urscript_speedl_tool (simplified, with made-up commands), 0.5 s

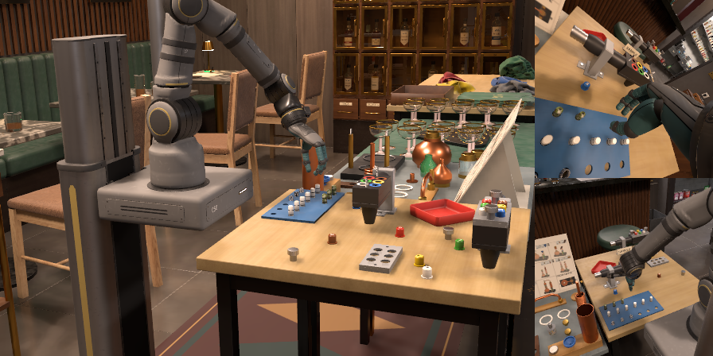R 101 392 1569, 1 100 0, 61 0 -79, 21, tips 13 23 104, 20 56 105, 6 56 105. Base. Camera 488, -1 25 97, 100 3 0

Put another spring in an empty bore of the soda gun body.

speedl(in_tool([-0.004, -0.115, 0.099, 0.00, 0.00, 0.00]), a=5)
rq_move(190)
set_thumb([0.000, 0.000, 0.000])
set_index([0.000, 0.000, 0.000])
set_middle([0.000, 0.000, 0.000])
set_base([0.000, 0.000, 0.000])
